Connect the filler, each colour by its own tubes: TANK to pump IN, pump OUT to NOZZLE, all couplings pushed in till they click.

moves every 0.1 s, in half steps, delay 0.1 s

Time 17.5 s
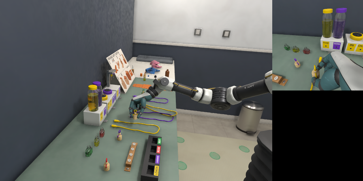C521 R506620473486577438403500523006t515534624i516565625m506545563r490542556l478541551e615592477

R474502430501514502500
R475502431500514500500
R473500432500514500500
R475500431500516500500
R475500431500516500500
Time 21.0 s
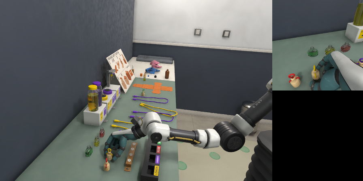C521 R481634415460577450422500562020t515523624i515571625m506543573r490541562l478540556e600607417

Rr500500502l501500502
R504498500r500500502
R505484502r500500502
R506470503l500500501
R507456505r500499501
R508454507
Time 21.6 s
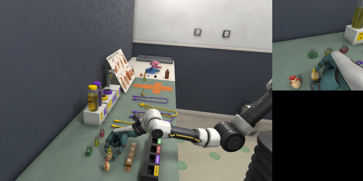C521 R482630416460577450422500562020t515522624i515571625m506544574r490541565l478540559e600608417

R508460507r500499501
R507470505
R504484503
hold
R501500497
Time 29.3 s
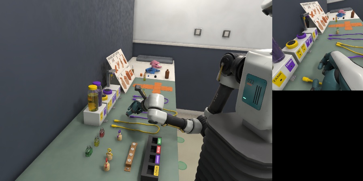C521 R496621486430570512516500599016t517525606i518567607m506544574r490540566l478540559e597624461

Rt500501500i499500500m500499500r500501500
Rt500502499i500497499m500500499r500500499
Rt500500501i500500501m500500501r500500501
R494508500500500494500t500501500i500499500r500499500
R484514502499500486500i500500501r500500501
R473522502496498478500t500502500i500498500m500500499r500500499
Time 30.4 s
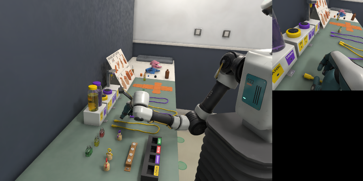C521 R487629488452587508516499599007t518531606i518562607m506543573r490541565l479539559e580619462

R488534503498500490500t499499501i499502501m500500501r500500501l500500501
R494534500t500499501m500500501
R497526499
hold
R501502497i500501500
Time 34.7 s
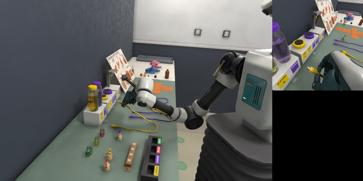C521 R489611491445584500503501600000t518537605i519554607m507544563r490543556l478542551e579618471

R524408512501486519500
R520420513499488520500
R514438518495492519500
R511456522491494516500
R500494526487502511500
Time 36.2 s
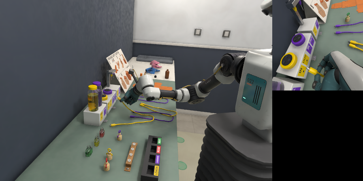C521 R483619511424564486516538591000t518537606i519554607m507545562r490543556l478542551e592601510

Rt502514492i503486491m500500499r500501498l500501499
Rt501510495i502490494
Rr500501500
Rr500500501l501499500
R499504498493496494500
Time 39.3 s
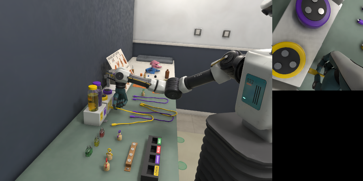C521 R476631511477572434526570567000t517537606i520554608m507545563r490543555l478542550e558589499

R496498500501502502500
R493498498504510509500t502512493i501488492r500500501
R493498498506516515500t503514492i502486491
R495498498505512513500t504517490i503483488
Rt504519489i503482487
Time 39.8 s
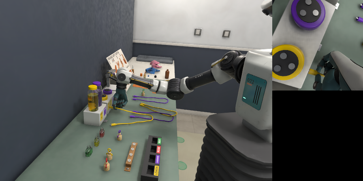C521 R475631512468572438527570567000t515538606i519554608m507545563r490543556l478542551e561591500

R495498498501502502500t505520487i504480485
Rt506522485i505478483
hold
Rt506520487i505479485
Rt505518489i504481487
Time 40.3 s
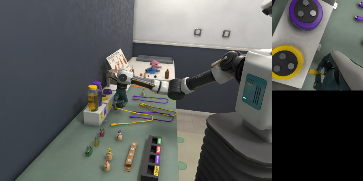C521 R475631511466572439528569567000t515538605i519554608m507545563r490543556l478542551e562592501

Rt505516490i504483488
R490496497t505515491i504484489
R486494497t504514492i503485490
R483492496
R480492497t505513493i503485491
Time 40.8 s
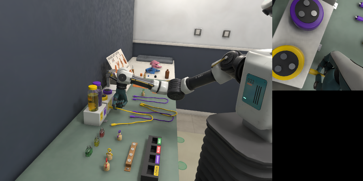C521 R474631511466572439528569566000t515538606i519554608m507545563r490543556l478542551e561591500

R480494497i503485491
R478492498t505512493i503486491
R477492496t505512493
R479494496
hold
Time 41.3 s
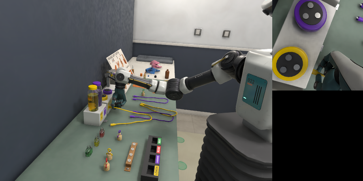C521 R473631512467572439529569566000t514539606i519555609m507545563r490543556l478542551e559590498

hold
R488494496
R494496496
R499498496
R503498497
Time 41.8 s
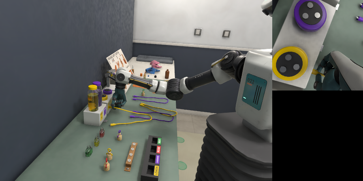C521 R473631512466572439528569566000t515539606i519555608m507545563r490543556l478542551e559591499

R505500496
R506500498i503486492
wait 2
Rt503511494
Rt503507496i502491494m500500502r500499502l500499501
Rt502499499i500501498m500498507r500499503l501498505
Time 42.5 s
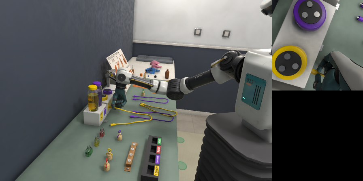C521 R473631511466572439527570566000t516538606i519555608m507545563r490543556l478542551e561591500

Rt501493501i499508499m500499507r500498508l500499505
Rt501493502i499509500m500499508r500498507l501498507
Rt500494501i499507500
Rt500498500i500502500r500500502
Rm500500502r500500502l500500501
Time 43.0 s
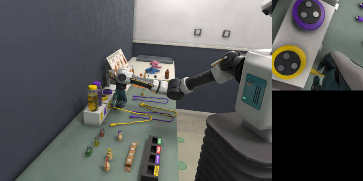C521 R474631511466572439527570567008t517531607i518563608m507544573r490540565l479539559e561591501

R503498501r500500501
R508488510
R516476517501500502500
R519472514507502508500
R519474505517506515500t500499500i499501500
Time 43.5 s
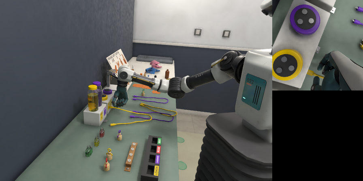C521 R475627514465572440526569567008t517530607i518563608m507543574r490540566l479539560e563590504

R520476496521508520500
R518478491524510523500t500498500i500501500
R516480487525510525500t500499500i500501500
R516482485524510523500t500499500i500501500
R516482487526510522500t500499500
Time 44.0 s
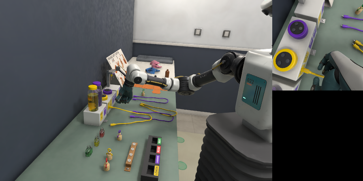C521 R479621514446574459520558579010t517529607i518565608m507544574r490540566l479539560e578590514

R515482488527510524500i500501500
R514482486525508525500t500499500
R514482486524508523500t500499500i500501500
R513484489521508522500
R510490492517508517500
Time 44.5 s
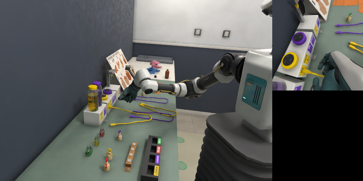C521 R483616511429567481516542589012t517528606i518566608m507544574r490540566l479539560e588595514

R505496496510504509500
hold
R499500498
hold
R503502497
R520506492506498500500
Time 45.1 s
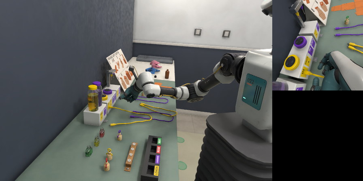C521 R483614511424564487516538591012t517528606i518566608m507544574r490540566l479539560e590599511

R540510486514496497500
R559514481520496496500
R573518478525494497500
R578520475526492496500
R578520475526492494500
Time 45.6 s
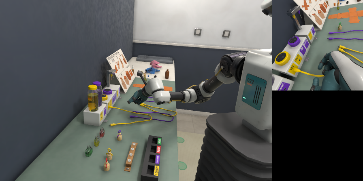C521 R498617507426567494513522597012t517528606i518566608m507544574r490540566l479539560e600601512

R575518477524494495500
R570516476523494497500
R557514480518496497500
R540512486514496497500
R519508493508498499500
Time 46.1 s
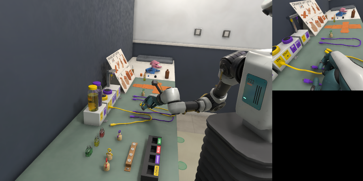C521 R516621502429570504508502600012t517528606i518566608m507544574r490540566l479539560e619608504

hold
hold
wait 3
R499502496
R496502495
hold
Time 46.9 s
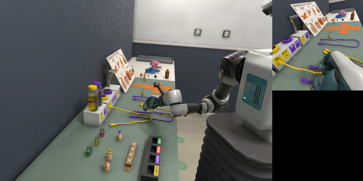C521 R518622502429570506507500600012t517528606i518566608m507544574r490540566l479539560e622609501

hold
hold
R491510495499498492500
R482518492500498483500t500501500
R472524490499496475500t500503499i500497499m500500499r500500499l500500499
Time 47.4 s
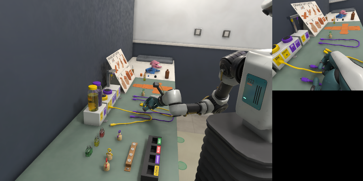C521 R517622502431572505507500600012t517528606i518566608m507544574r490540566l479539560e620610500

R469530487499496470500t500502500i500497500m499500500r499500500l500501500
R467530487498496468500t500502499i500498499m500500499
R470530488499496470500t500501500i500499500m500500501r500500501l500500501
R474528493499496477500i500498500m500500499r501500500l501500500
R481526497500498483500t500499501i500501501m500500501
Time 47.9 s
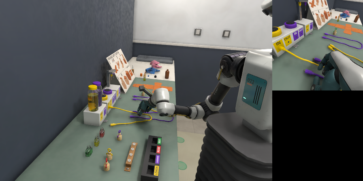C521 R510630499451587502503500600008t517530606i518564607m506543574r490540566l478539560e606617489

R488524503500500489500t500502499i500498499m500500499r500500499
R492524507t500501500i500500501m500500501r499500500
R494522511i500499500
R496520512t500499501
R496520510
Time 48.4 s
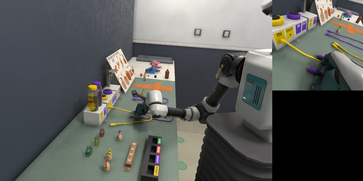C521 R506637501459591501503500600007t517531606i518563608m506543574r490540566l479539559e601618487

R496520510
R498514505
hold
hold
Rt500505500i501495500
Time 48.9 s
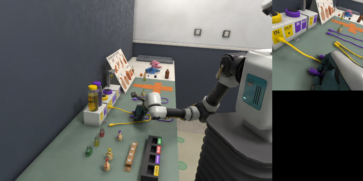C521 R505640503459591501502500600007t518531606i518563608m506543574r490540566l479539559e602617488

hold
Ri501495500
Ri500495500
Ri500495500
Rt500499499i500498499
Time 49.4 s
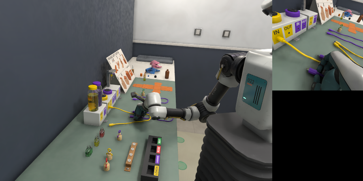C521 R505640503459591501503500600000t518535606i519557608m506543575r490540566l479539559e602617488

Rt500503498i501496498m500500498r500500498l500500498
Rt500507496i501493496m500500497r500500497
Rt500507497i501494497m500500497l501500497
Rt500507497i501493497m500500497r500500497
Rm500500497r500500497l501500498
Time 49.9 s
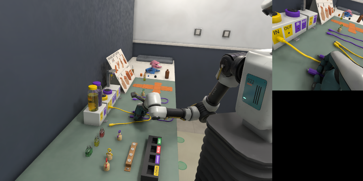C521 R505640503459591502503499600000t518535606i519556608m506543571r490540563l479539557e602617488

Rm500500497l500500498
Rm500500497r500500497l500500498
R499492498t501513493i503487492m500500497l500500498
R499470498t502521487i504481486m500500497r500501498l500501498
R482450498500500506500t503521487i505481486m500500497r500501498
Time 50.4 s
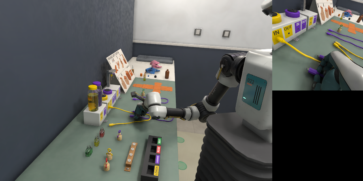C521 R506639503459591501503500600000t518536606i519554607m507543566r490540559l479540554e602617488

R456442498501502519500t501516491i503486491m500500497r500501498l500501498
R435440498501504530500t501511494i502489494r500501498l500501498
R426444499503506533500t501509495i502491495m500501498r500501498
R427452495498508533500t501510495i502490495r500501499l500501499
R434460490491510532500t501512494i502489494r500502499
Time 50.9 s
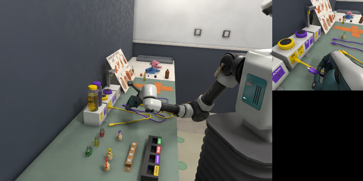C521 R491623503441581504506500600000t518537606i519554607m507544563r490542556l478541551e592616488

R450474483482510526500t501511494i502490494m500501500
R473490474473510519500
R490502470468508513500
R496506469467508509500
R498508473470506505500
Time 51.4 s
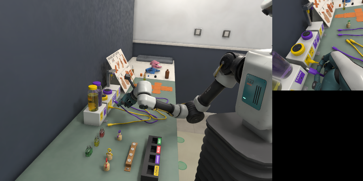C521 R481618497427568494514523596000t518537606i520554608m507545562r490543555l478542551e584616483

R498506479476504505500
R501504487484504504500
R502502493494502500500
R501502497
hold
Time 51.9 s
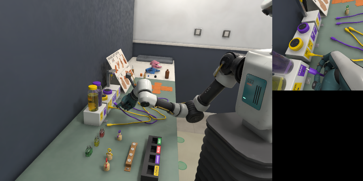C521 R480619493424564486516538591000t518537606i520554608m507545562r490543555l478542551e584615483

hold
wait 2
R504500499
hold
R502500499
hold
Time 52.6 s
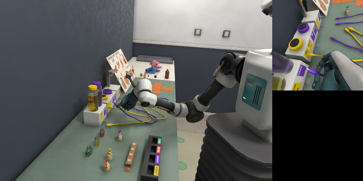C521 R480619493425564486516538591000t518537606i520554608m507545562r490543555l478542551e584615484

hold
R499504498493496494500
R498510501487492488500
R498514501483490483500t501512493i501488493
R498516501480490478500t501511494i501490494
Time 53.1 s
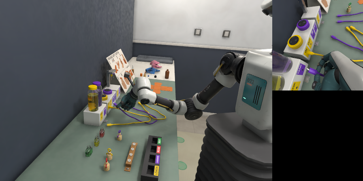C521 R480620493429568479515543589000t518537606i520554608m507545562r490543555l478542551e583614487

R496516500478488477500t501512493i501489493
R496516500478486477500t501512494
R496516501478486477500t502514492i503487492
R496516500478488477500t502517490i503485490
R497518499478488477500t502516491
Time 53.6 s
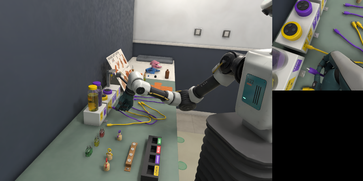C521 R480625493448574458516557581000t518537606i519554607m507545562r490543555l478542551e577606497

R496518500478488477500t501511494i502489494
R496518501478488477500i502490494
R496516501479488478500
R492514501484490483500
R487512501489494489500
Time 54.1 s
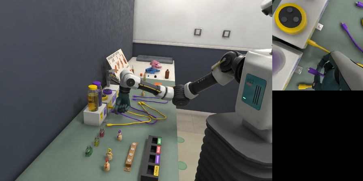C521 R479630493470572438521569570000t518537606i520554608m507545562r490543555l478542551e569599498

R480510499
R477506503499498498500
R486502501
R496500500
hold
